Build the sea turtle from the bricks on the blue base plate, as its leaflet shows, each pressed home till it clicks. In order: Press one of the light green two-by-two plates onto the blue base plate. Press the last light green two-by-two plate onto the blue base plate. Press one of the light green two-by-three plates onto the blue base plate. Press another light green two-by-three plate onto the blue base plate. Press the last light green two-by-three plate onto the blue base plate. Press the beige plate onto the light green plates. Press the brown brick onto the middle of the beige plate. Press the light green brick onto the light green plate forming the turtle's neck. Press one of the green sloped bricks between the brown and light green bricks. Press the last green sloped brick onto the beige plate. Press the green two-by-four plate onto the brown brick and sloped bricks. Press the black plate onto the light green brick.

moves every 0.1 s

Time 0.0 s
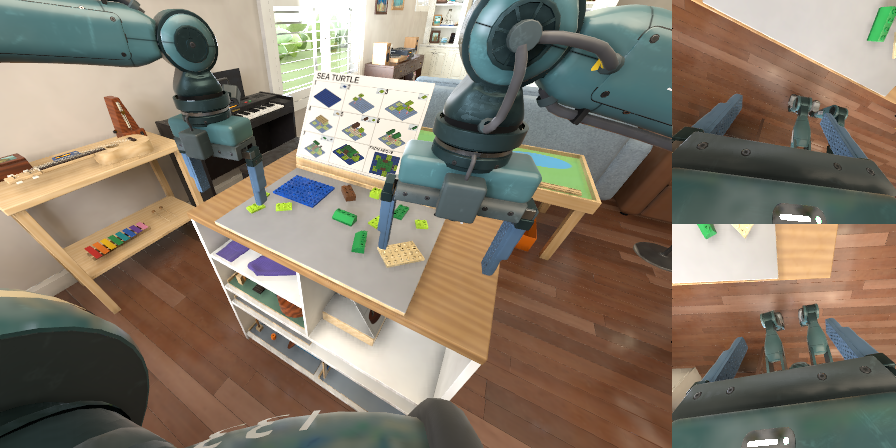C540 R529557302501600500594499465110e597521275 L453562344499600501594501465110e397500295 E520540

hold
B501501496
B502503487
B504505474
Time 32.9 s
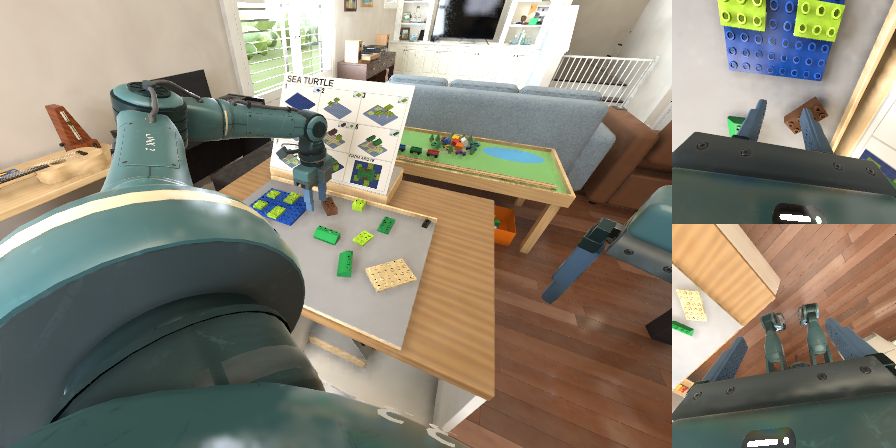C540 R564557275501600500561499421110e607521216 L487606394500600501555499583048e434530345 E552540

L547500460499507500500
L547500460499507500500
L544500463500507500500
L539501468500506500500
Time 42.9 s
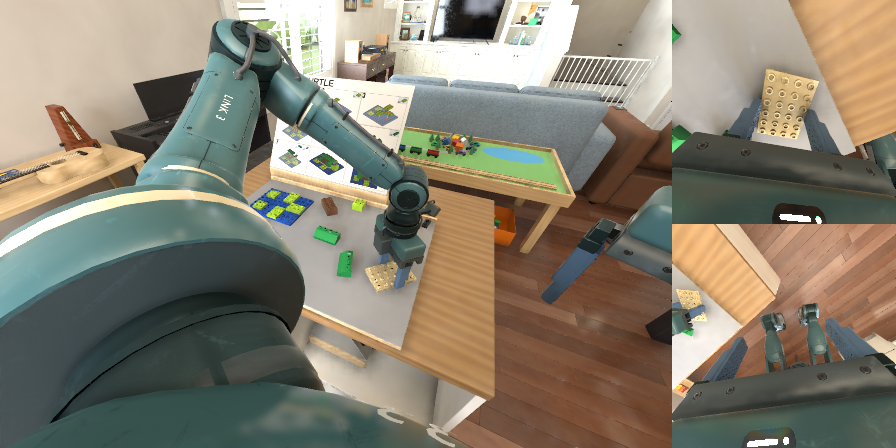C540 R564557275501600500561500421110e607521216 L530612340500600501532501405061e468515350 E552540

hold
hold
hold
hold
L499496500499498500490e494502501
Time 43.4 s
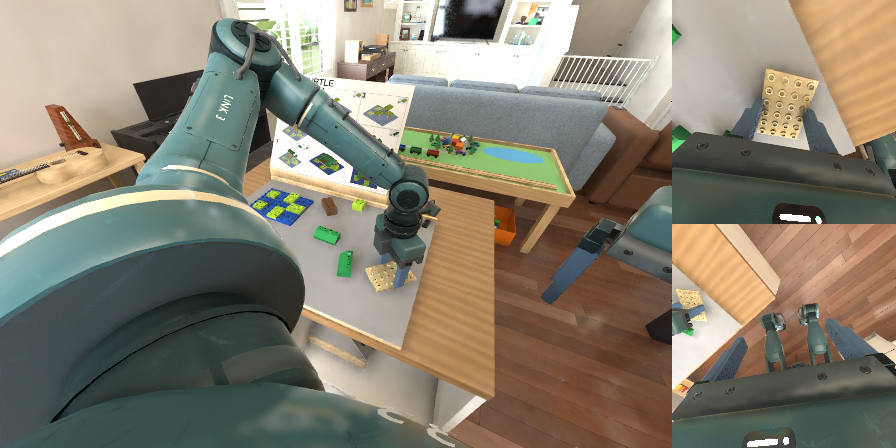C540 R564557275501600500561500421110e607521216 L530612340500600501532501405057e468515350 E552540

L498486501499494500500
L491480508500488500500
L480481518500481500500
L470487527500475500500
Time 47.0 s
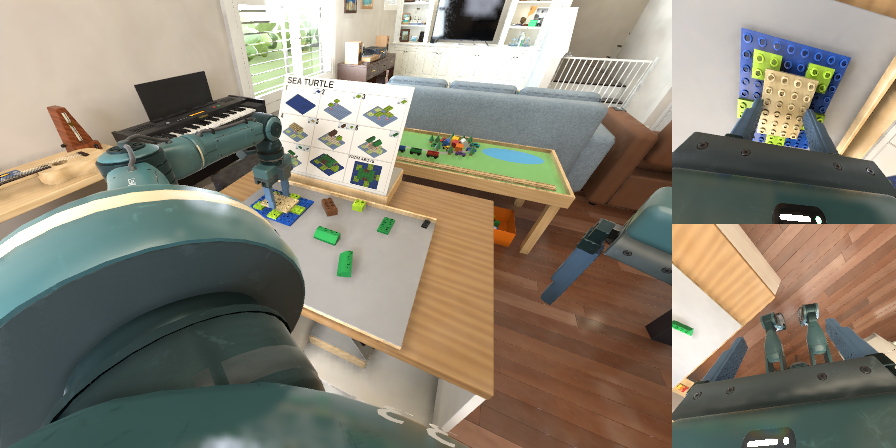C540 R564558275500600500561500421110e607521217 L456610406499600500546500589057e423550340 E552540

L500517500
L500509500
L500501500
L500499500
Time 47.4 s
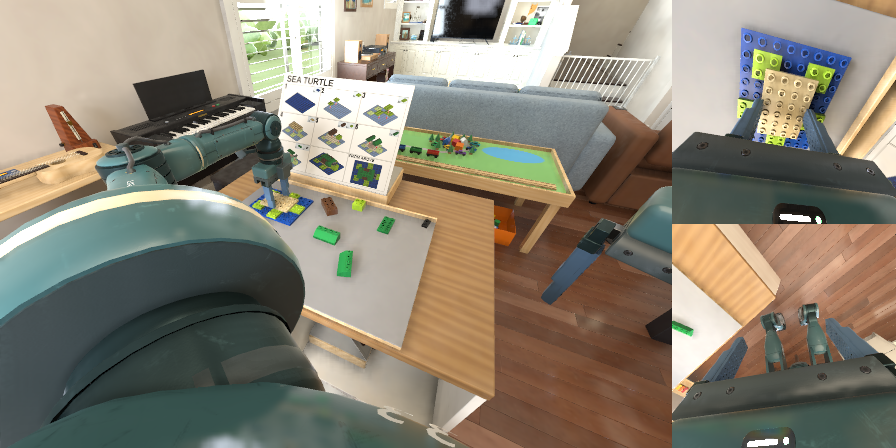C540 R564557275500600500561499421110e607521216 L456609405499600500545500589057e422550338 E552540

hold
hold
hold
L500499500500499500510
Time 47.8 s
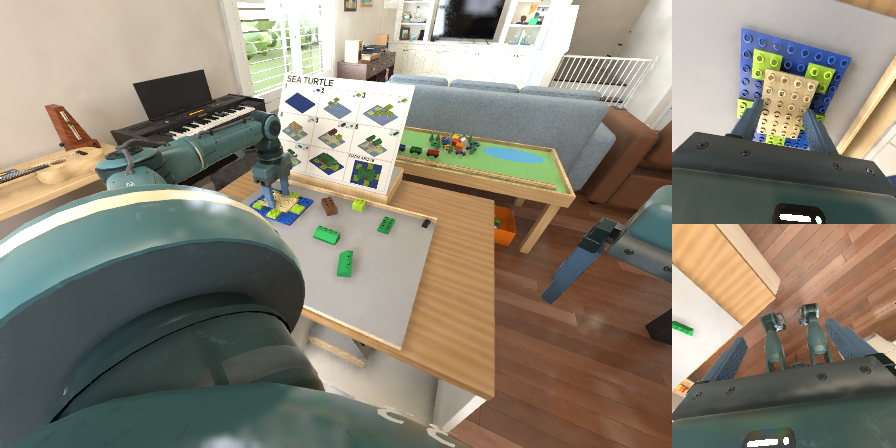C540 R564557275501600500561500421110e607521216 L456609405500600500545500589057e422551338 E552540

L500500500500500500505
L500500500500500500500
hold
L501498500
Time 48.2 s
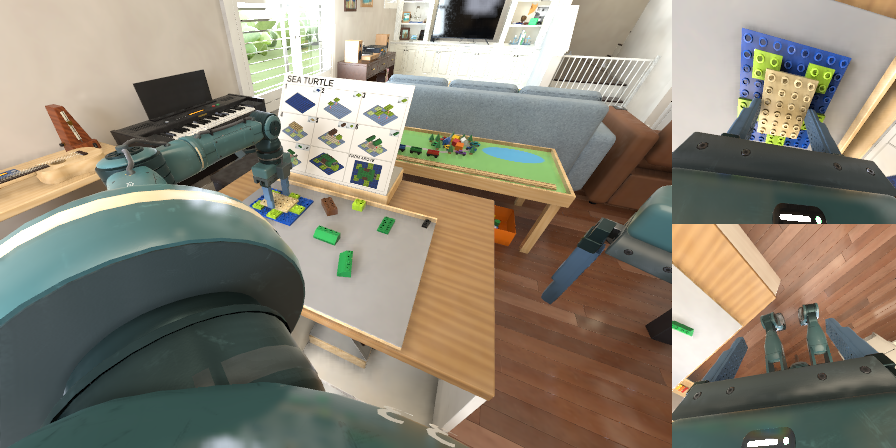C540 R564557275501600500561499421110e607521216 L456609405500600500545500589062e422551338 E552540

L503492500500502500500
L508486500500506500500
L522486499500514500500
L537490497500521500500e516450514
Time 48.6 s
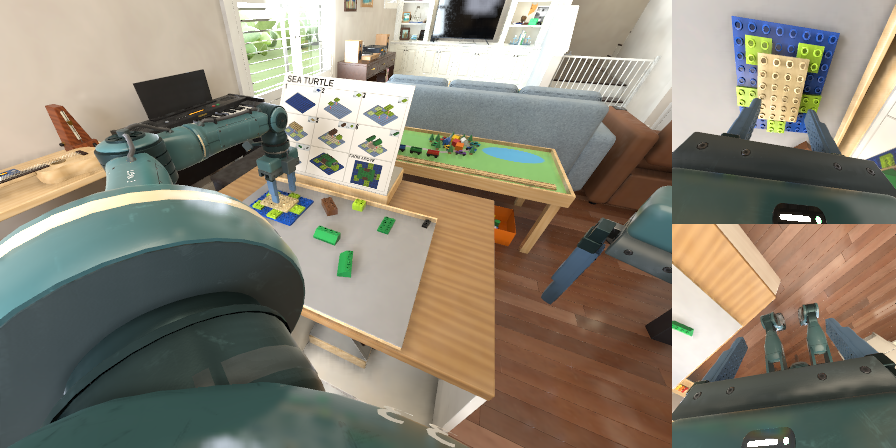C540 R564557275501600500561499421110e607521216 L463604405500600500557500582062e424546340 E552540

L548495496500525500500
L555500495500528500500
L554502496500529500500
L550502496500529499500
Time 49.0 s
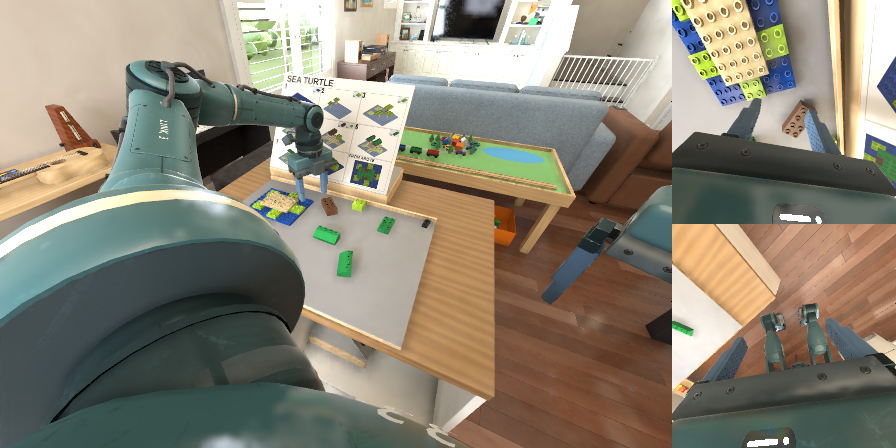C540 R564557275501600500561499421110e607521216 L485604403499600500585501552062e439525347 E552540

L539501497500525499500
L527500498500519499500
L514500499500511499500
hold
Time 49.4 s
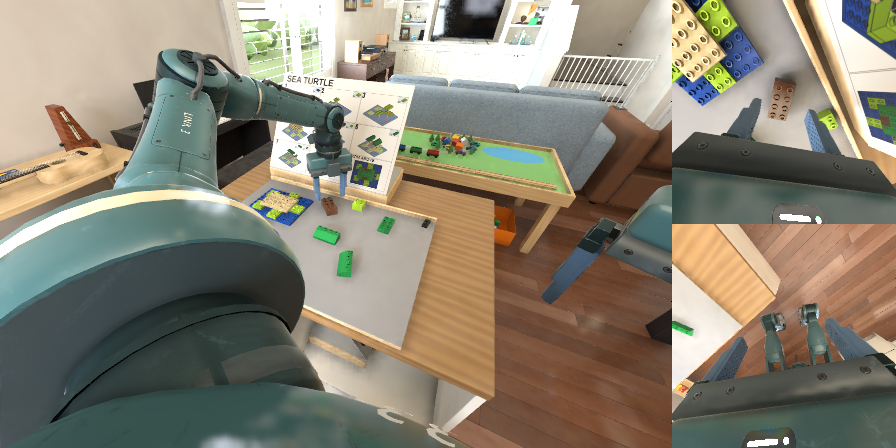C540 R564557275501600500561499421110e607521216 L495604403500600500595500531062e448522349 E552540

hold
hold
hold
L499503500500500500467
L498506500
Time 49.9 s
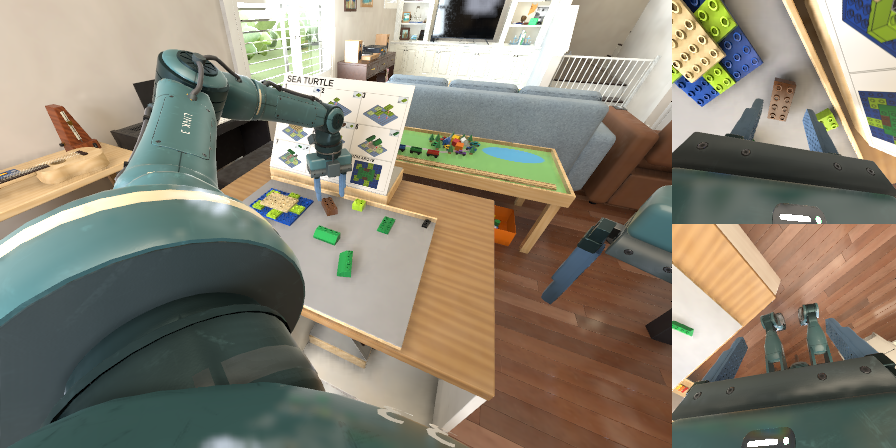C540 R564557275501600500561500421110e607521216 L495604403500600500595500530052e448523349 E552540

L497508499
L497507499
L498505500
L499504500
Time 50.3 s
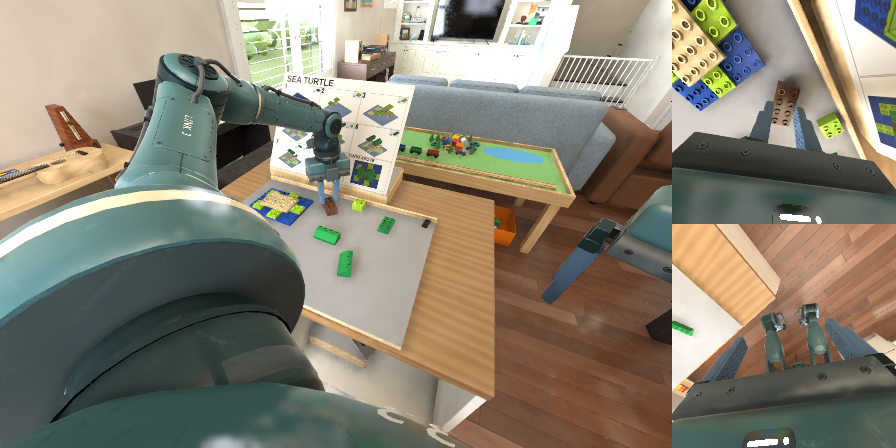C540 R564557275500600500561500421110e607521216 L493607402500600500595500531029e448524350 E552540

hold
L500502500
L500505500
L500508500
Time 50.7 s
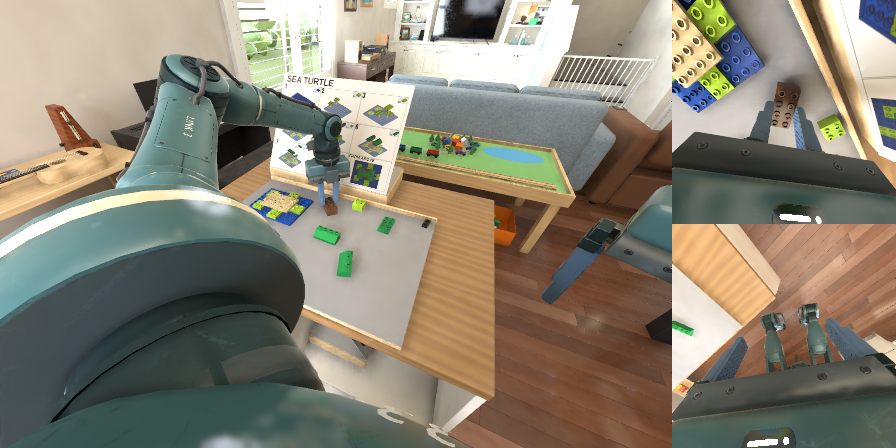C540 R564557275501600500561500421110e607521216 L493609402500600500595500531029e448524350 E552540

L500506500
hold
hold
L500503500500500500488
hold
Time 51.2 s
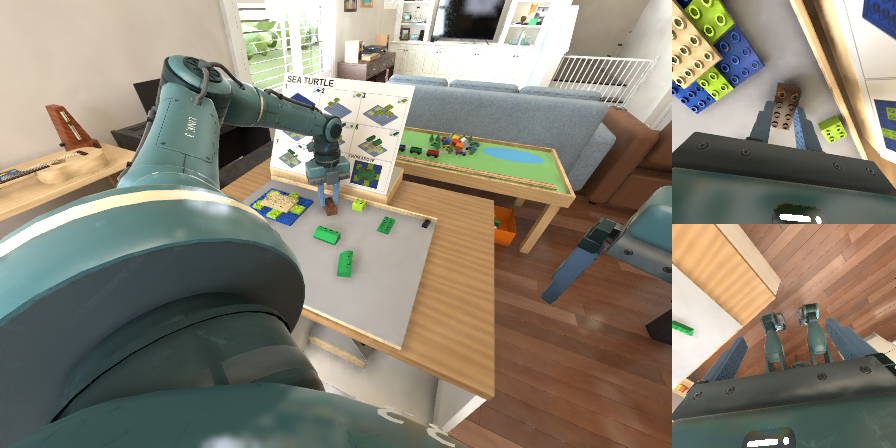C540 R564557275501600500561500421110e607521216 L494609402500600500595500531027e449524350 E552540

hold
L499503500
L499501500
L498493500500503500500
L494483500500507500490
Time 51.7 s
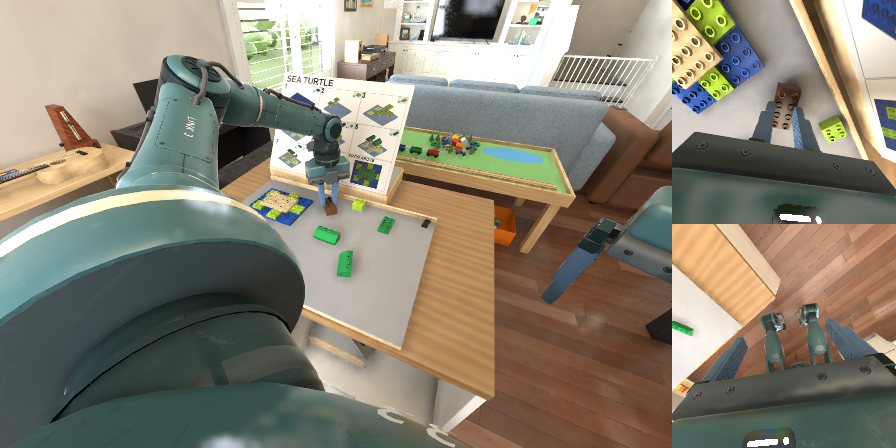C540 R564557275500600500561499421110e607521216 L493608402500600500596500529025e448524350 E552540

L482479501500514500500
L466482503500521500500
L452490505500526500500
L445496506501529500500
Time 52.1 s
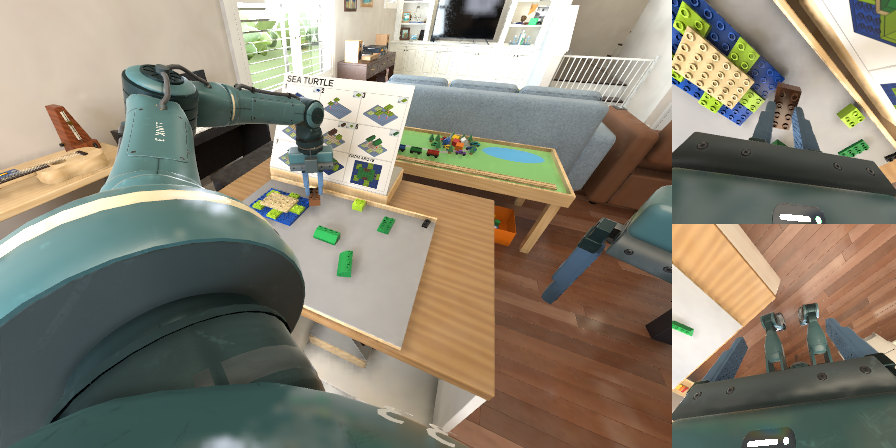C540 R564557275500600500561500421110e607521216 L480601403500600500600500502025e435528346 E552540

L446500505501529500500
L451501504501528500500
L462501503501524501500
L473501502501518501500
